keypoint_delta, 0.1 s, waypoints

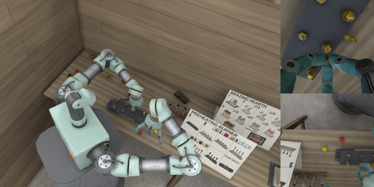R 168 1074 528, 0 100 0, -58 0 82, 142, tips 0 -82 147, 71 41 147, -71 41 147. L 100 1291 811, 8 99 13, -58 -6 81, 7, tips 0 11 146, 11 -6 146, -10 -6 146. Base. Camera 2232, 8 81 58, 99 -10 0

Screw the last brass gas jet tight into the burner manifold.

R500500500 L499500501504501495495500506t500493497i490506494m510506494 B500500500
